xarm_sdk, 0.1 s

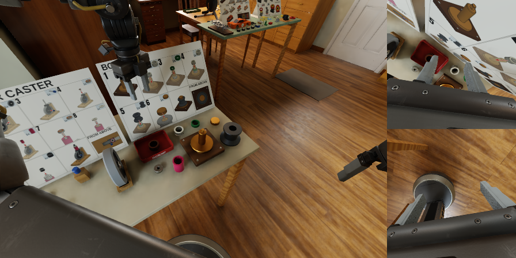R 393 -325 939, 0 0 -100, 0 -100 0, 110. L 509 345 968, 0 0 -100, 97 -24 0, 53. Base. Head 18 48. Camera 127 24 1288, 64 21 -74, 31 -95 0
right.set_servo_cartesian([392.9, -324.7, 938.7, -180.0, 0.1, 0.0])
right.set_gripper_position(850)
left.set_servo_cartesian([509.5, 345.5, 967.8, -179.9, -0.1, 76.0])
left.set_gripper_position(410)
base.move(0.0, 0.0, 0.0)
head.move(18.0, 48.0)

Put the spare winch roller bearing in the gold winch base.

right.set_servo_cartesian([391.9, -324.0, 939.2, -180.0, 0.0, 0.0])
left.set_servo_cartesian([508.4, 346.0, 968.0, -179.9, -0.1, 76.0])
base.move(-12.8, -0.3, 2.5)
head.move(17.9, 48.0)
